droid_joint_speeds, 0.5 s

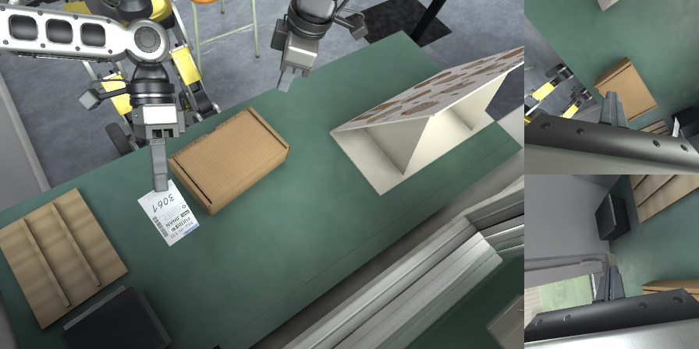R joints 124 30 -115 106 -118 86 -7, 557 -187 174, 72 -39 -57, -63 -4 -77, 0. L joints 109 22 -83 68 108 -103 96, 508 95 190, 0 -15 -99, 71 -69 10, 0. Torso joints 218. Base. Camera 788 -218 663, -29 32 -90, 58 81 11

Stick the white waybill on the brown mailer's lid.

[0.03, -0.57, 0.20, -0.04, 0.28, 0.30, 0.36, 1.00, 0.00, 0.00, 0.00, 0.00, 0.00, 0.00, 0.00, 1.00, -0.001, 0.000, 0.000, 0.000]
